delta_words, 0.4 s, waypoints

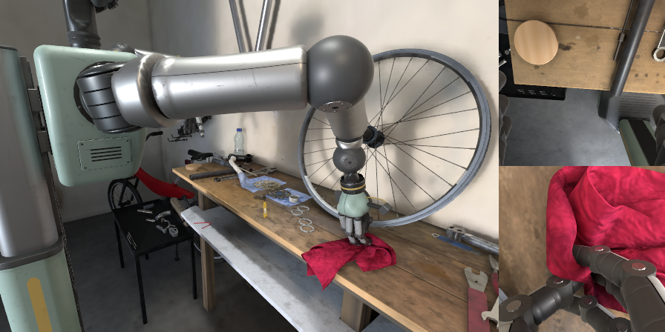R 306 378 619, 25 97 2, -79 21 -58, 0, tips 0 -5 143, 23 -4 143, 0 12 149, -23 -16 138. L -267 190 1276, 0 100 0, 59 0 -80, 126, tips 0 76 145, 23 -74 147, 0 -74 147, -23 -74 147. Camera 404, 0 27 96, 100 -1 0

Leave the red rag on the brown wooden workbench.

R right 30 up 14 near 60 tipnear 3 ccw 8 tipright 1 close 1t500525483i500492496m500473488r500500500 L right 2 near 1 tipaway 0
